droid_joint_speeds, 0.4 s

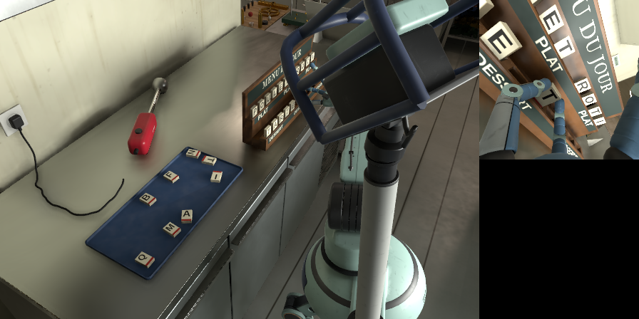R joints 89 78 49 106 83 -68, 208 -735 100, 97 -24 1, -21 -83 52, 92, tips 0 -24 146, 98 57 126, -22 14 146. Torso joints 268. Base. Camera 42 705 971, 23 -71 -66, -96 -29 -1

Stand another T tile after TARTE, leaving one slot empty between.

[0.00, 0.04, -0.03, 0.00, 0.00, -0.01, 0.45, 0.000, 0.000, 0.000, 0.000, 0.000, 0.000, 0.000, 0.000, 0.000, 0.000, 0.000, 0.000, 0.000]
